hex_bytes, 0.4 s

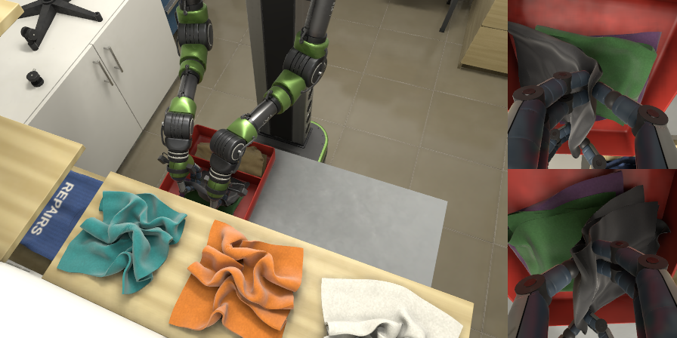R -279 1094 548, 12 99 -7, 38 1 92, 0, tips 0 -9 143, 12 8 145, -12 8 145. L -188 1079 485, -12 99 3, -38 -2 -92, 0, tips 0 7 143, 12 -11 145, -12 -9 145. Base. Camera 1183, -7 88 48, 100 8 0

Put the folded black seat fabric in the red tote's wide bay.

80370185E8738087EEFF580080080080080080080080080081590B8747837FE7F4FFF800800800800800800800800800800800800
